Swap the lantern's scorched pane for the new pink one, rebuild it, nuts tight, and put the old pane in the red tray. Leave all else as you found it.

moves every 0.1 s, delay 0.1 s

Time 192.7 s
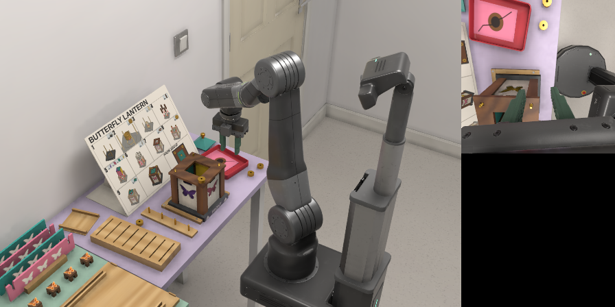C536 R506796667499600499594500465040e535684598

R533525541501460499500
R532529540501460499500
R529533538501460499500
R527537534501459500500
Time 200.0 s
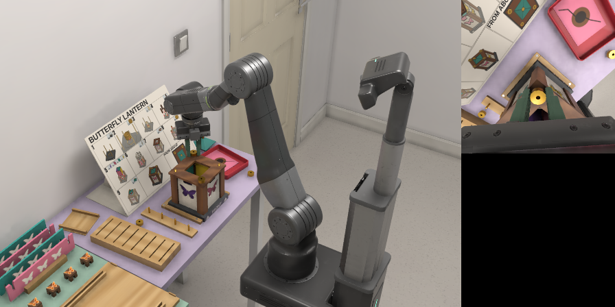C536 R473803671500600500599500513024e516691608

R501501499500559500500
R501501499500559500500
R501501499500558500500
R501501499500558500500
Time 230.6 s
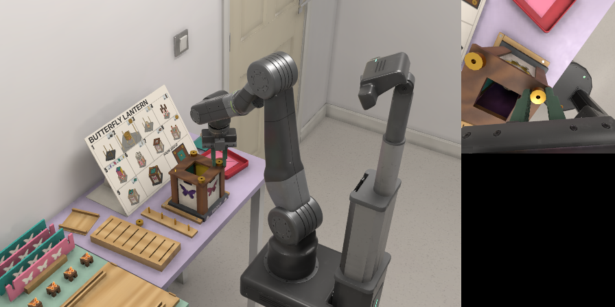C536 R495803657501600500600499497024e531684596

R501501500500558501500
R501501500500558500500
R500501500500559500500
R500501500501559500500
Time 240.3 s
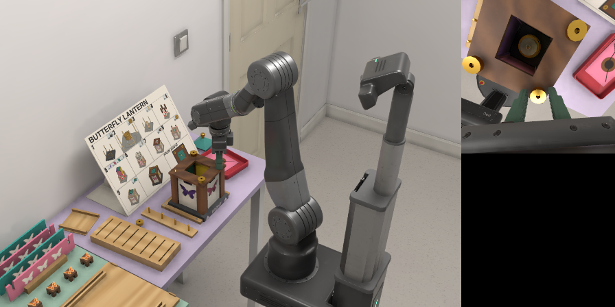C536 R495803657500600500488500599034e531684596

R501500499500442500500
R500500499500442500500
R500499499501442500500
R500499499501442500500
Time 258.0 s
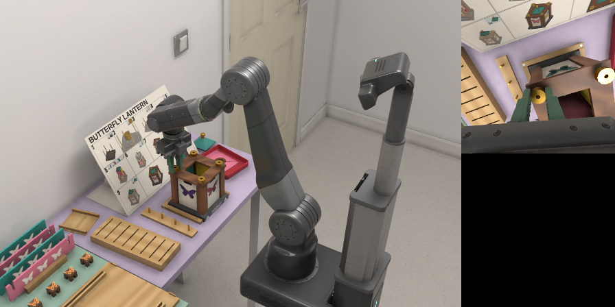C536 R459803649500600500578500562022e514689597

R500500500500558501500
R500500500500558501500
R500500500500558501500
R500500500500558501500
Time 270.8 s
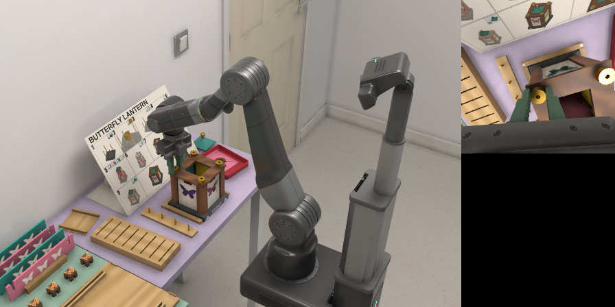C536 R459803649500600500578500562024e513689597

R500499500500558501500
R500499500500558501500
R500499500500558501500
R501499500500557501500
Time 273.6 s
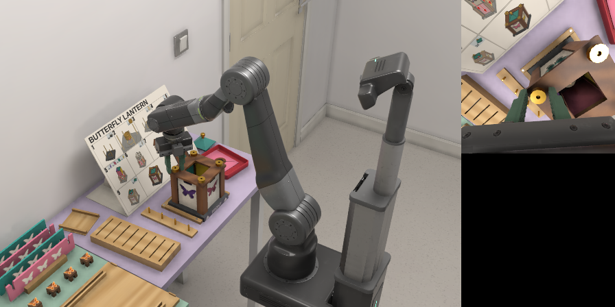C536 R459803649499600500586501550034e514689597

hold
R501499500500498500500
R500499500
hold
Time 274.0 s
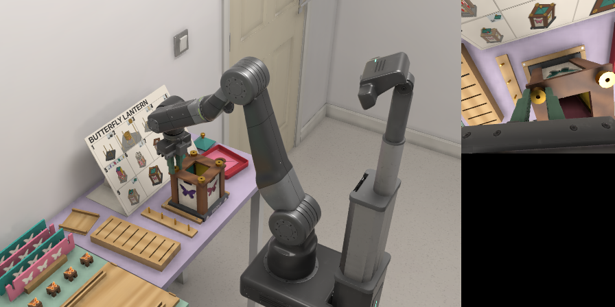C536 R459803649500600500567500574023e514689597

R500499500500504500500
R500499500500521500500
R500499500500540500500
R500499500500548500500
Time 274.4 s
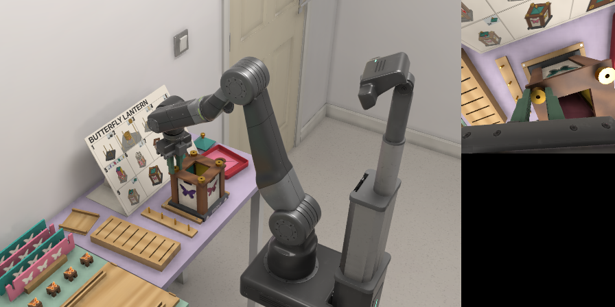C536 R459803649500600500577500564022e513689597

R500499500500550500500
R500499500500550500500
R500499500500550500500
R501499500500550501500
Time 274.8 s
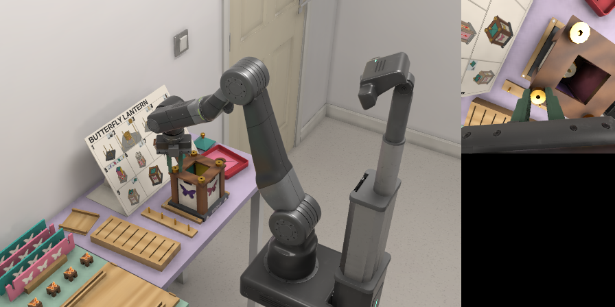C536 R459803649500600501600500496022e513689597

R501499500500550501500
R501499500500550501500
R500499500500549501500
R500499500500549501500
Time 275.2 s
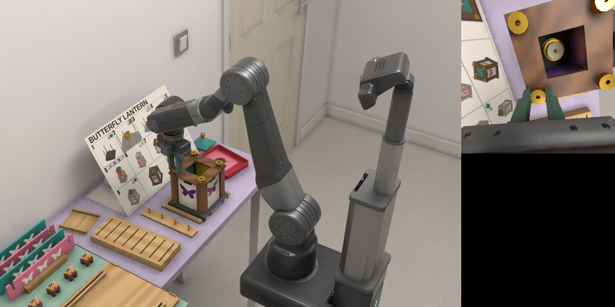C536 R459803649500600501569500428022e513689597

R500499500500546501500
R500498500500529501500
hold
hold
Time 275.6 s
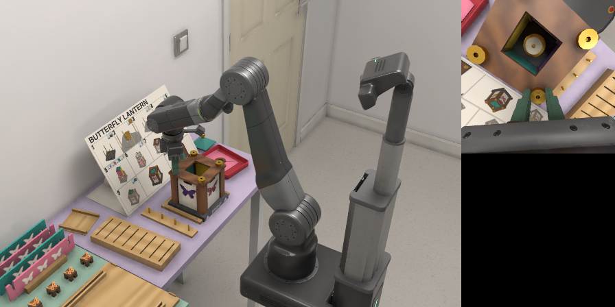C536 R459803649500600500516500401022e513689598

hold
R501499500500501500518
hold
hold
hold
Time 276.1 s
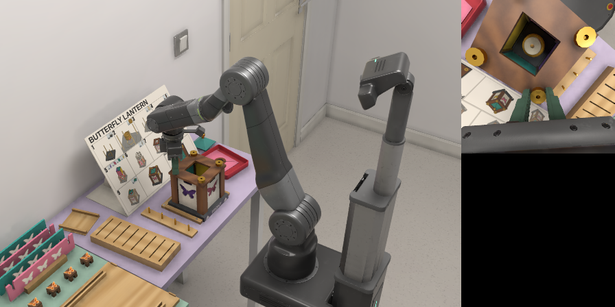C536 R459803649500600500514500401035e513689598

R501494499
R501486499
R503478507500497500500
R506472522500492500500
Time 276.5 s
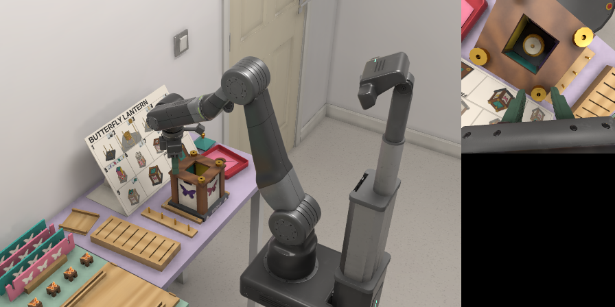C536 R459800649500600500514500401040e515689597

R509473538500488500500
R512481550500487500500
R513491557500486500500
R514498558500485500500
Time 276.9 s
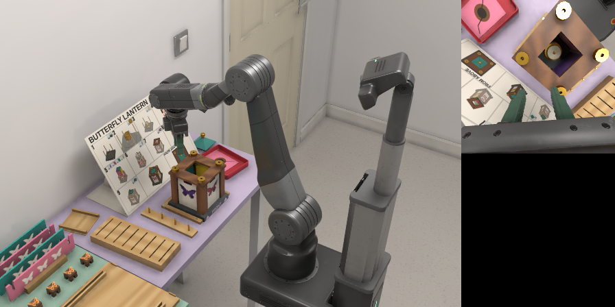C536 R462790664500600500529500404040e516689602

R514502558501486500500
R514505558501486500500
R514508557501486500500
R513512556501486500500
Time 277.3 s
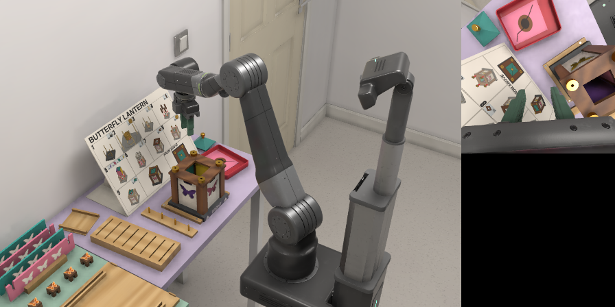C536 R468790691500600500550500413040e512696617

R513516554501486500500
R513520553500486500500
R512524552501485500500
R511530549501485500500
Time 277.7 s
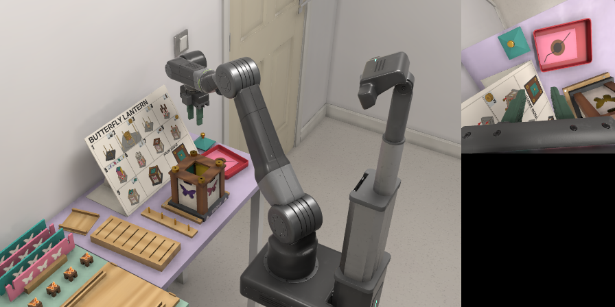C536 R473798716500600499567500426040e509709636

R509537542501486500500
R508544533501487500500
R505542522501490500500
R502533511501494500500
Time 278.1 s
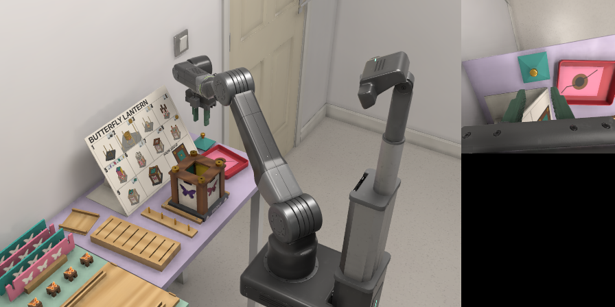C536 R477814735500600500582500443040e506726652

R501520503
hold
hold
R500499499
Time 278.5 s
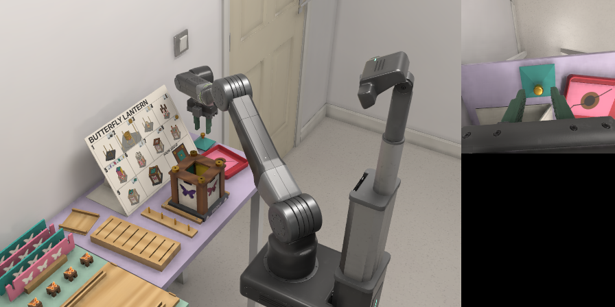C536 R478824739500600500585500447040e505732656

hold
R500503498
R500509498500499500500
R500513498
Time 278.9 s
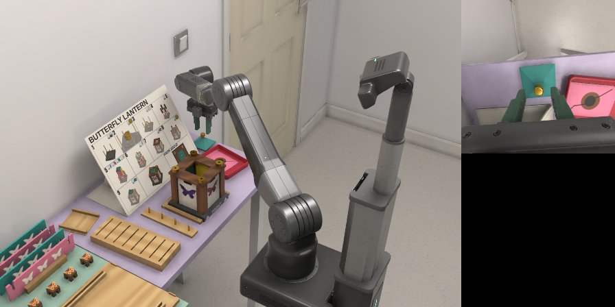C536 R478825739500600500585500447040e505732656

R500514498
R500509497
R500503498
hold
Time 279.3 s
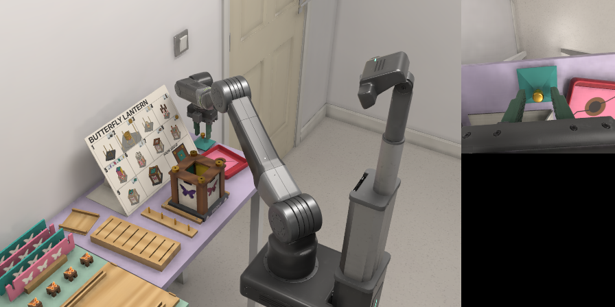C536 R477831738500600500585500448040e504735657

R500499499500500500460
hold
hold
hold
hold
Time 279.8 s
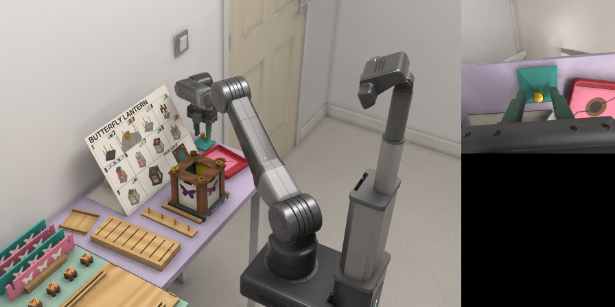C536 R477831738500600500585500448040e504735657

hold
hold
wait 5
R500499497
hold
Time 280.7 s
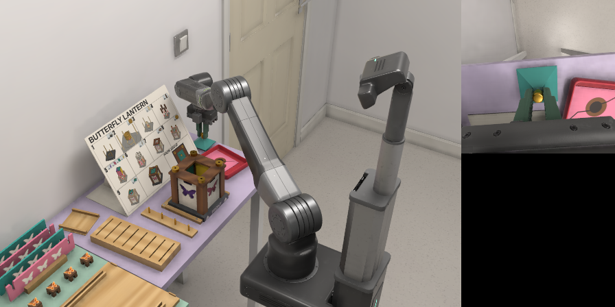C536 R477831738500600500585500448016e504735657

hold
hold
R500491499
R500482499
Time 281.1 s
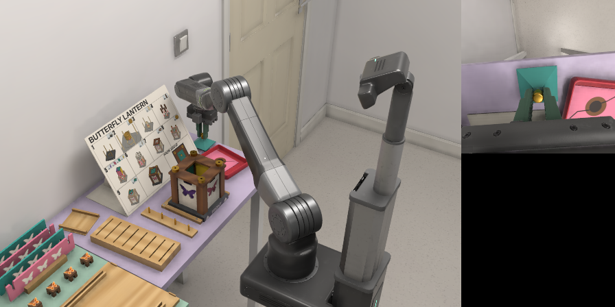C536 R477831738500600500585500448016e504735657

R500466499
R501453498
R501445498
R501442496500499500500
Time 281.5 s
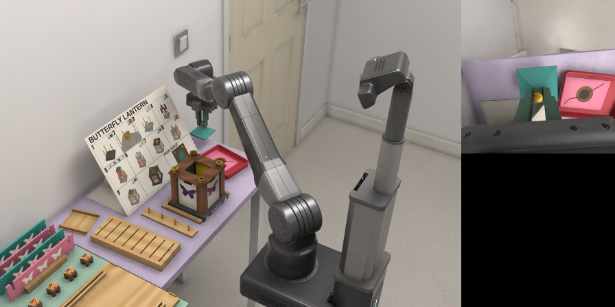C536 R477814738500600500585500448016e506729654

R500443488500495500500
R500447477500489500500
R500458461500480500500
R500470449500473500500
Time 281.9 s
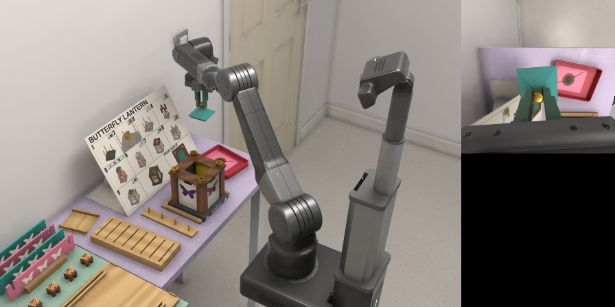C536 R477791731500600500591500459016e509718646

R500479443500471500500
R499485442499470500500
R499487441499470500500
R500487441500471499500
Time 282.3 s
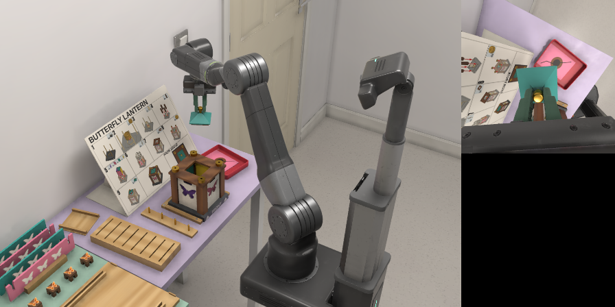C536 R477783706499600500600501503016e515700627

R500486440500471499500
R499487440500470500500
R499489441499470500500
R500492441499471500500
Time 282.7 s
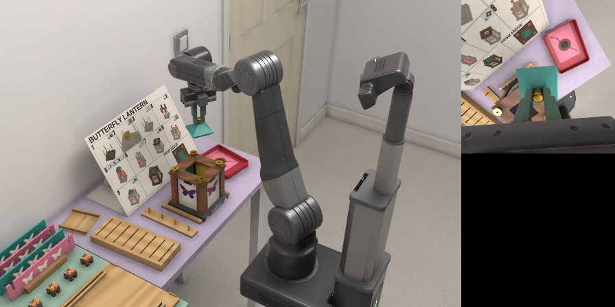C536 R477777680500600501588500547016e522689607

R500502442500471500500
R500512445500471500500
R499525459499477500500
R500534476499486500500
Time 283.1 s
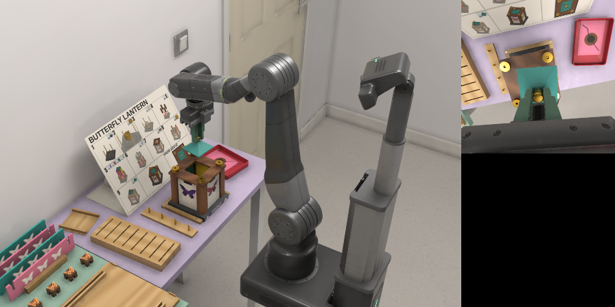C536 R478780656500600501560500580016e531683592

R500531490500493500500
R500521497
R501510499
hold
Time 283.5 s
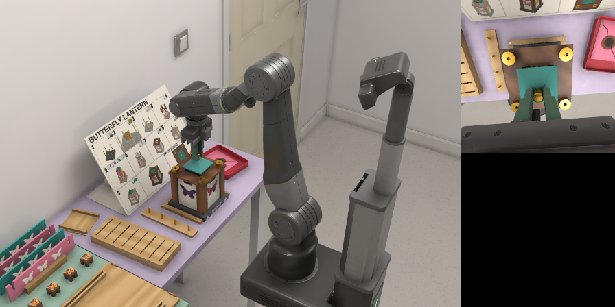C536 R477792652500600500552500586016e529684592

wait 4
R500499500
R500500500
hold
hold
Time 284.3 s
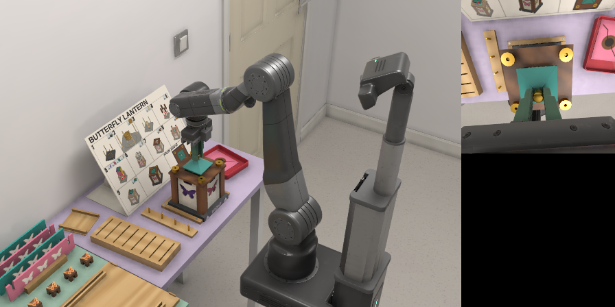C536 R477792652500600500552500585016e528684592

hold
R501500500
R500501501
R500502502500501500500
R500503501
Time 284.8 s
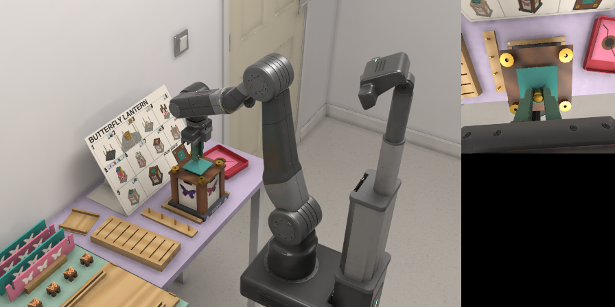C536 R477793652500600500552500585016e528684593

R500505500
R501505499
R501504499
R501502499
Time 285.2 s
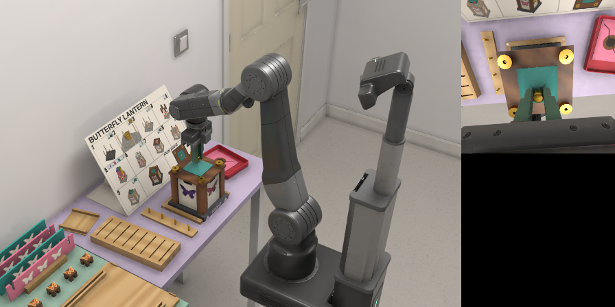C536 R477795653500600500553500585016e527684594

hold
hold
R501500499500500500534
hold
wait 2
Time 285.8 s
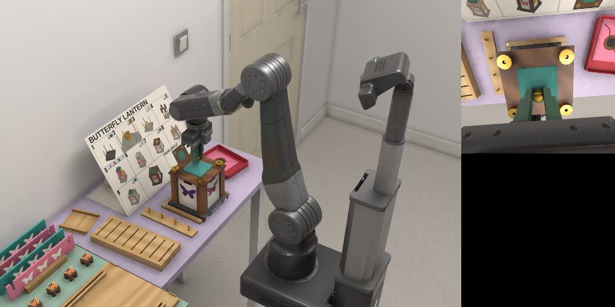C536 R477796653500600500553500585027e527684594

hold
hold
R500497499500500500540
R500488499500500500540
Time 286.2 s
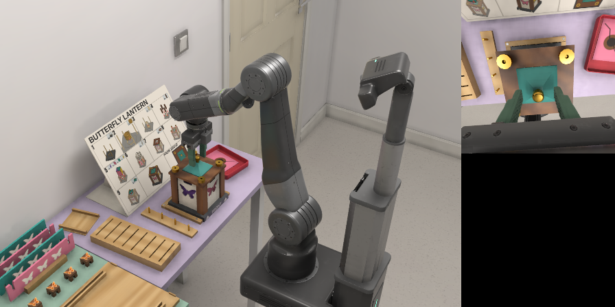C536 R477796653500600500553500585050e527684594

R502477499500500500539
R507468496
R514463491
R525466483
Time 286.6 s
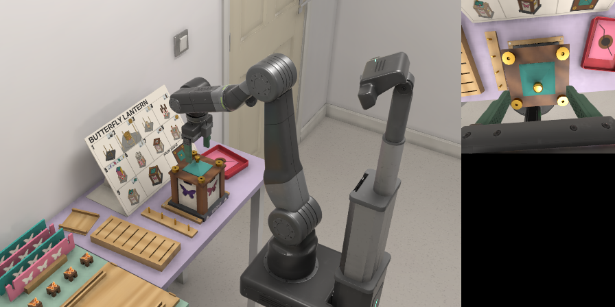C536 R478787652500600500553500585090e531683590

R535473477
R541482474
R540488474
R531494479
